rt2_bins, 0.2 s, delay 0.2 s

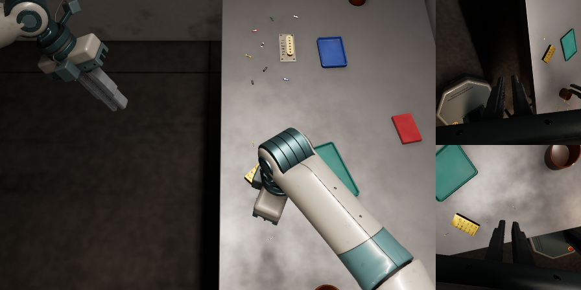R 311 -516 135, 0 0 -100, -87 49 0, 14. L 567 -219 200, -22 -43 -88, -16 -87 46, 13. Camera 7 -387 1050, 45 -4 -89, -11 -99 -2

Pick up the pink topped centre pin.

0 122 129 111 127 129 181 227 118 117 123 117 131 124 228
